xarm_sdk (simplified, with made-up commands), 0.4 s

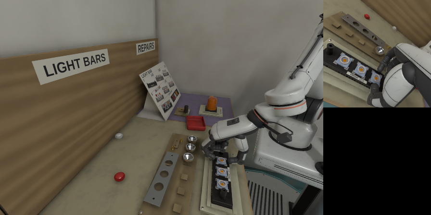R 294 378 32, -1 0 -100, 97 23 -1, 24, tips 24 34 155, 24 96 156, 9 62 97, -14 59 85, -30 56 77. Base. Camera 239 851 471, 50 -74 -45, -83 -56 0
arm.set_servo_cartesian([294.2, 378.4, 31.7, -179.4, -0.3, 103.5])
arm.set_gripper_position(148)
arm.move_thumb(23.8, 34.4, 154.7)
arm.move_index(24.2, 96.3, 156.3)
arm.move_middle(9.3, 62.3, 97.1)
arm.move_ring(-13.8, 58.6, 85.2)
arm.move_little(-30.3, 56.2, 77.2)
base.move(0.0, 0.0, 0.0)

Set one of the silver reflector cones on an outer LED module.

arm.set_servo_cartesian([295.0, 378.2, 36.0, -179.4, -0.3, 103.5])
arm.set_gripper_position(156)
arm.move_thumb(23.8, 33.8, 154.8)
arm.move_index(23.9, 98.6, 156.3)
arm.move_middle(8.3, 61.3, 104.1)
arm.move_ring(-13.9, 58.8, 89.3)
arm.move_little(-29.5, 55.7, 83.1)
base.move(0.0, 0.1, 0.0)
